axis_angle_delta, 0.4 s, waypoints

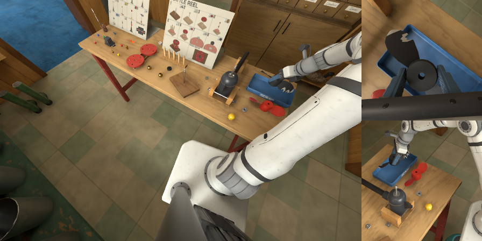R 629 -142 100, 35 22 -91, 51 -86 0, 55. Camera -19 172 602, 40 16 -90, 36 -93 0

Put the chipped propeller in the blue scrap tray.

position: 0.7 -1.3 -1.9; rotation: -0.48 -0.45 -0.75 0.4; gripper: 4.5
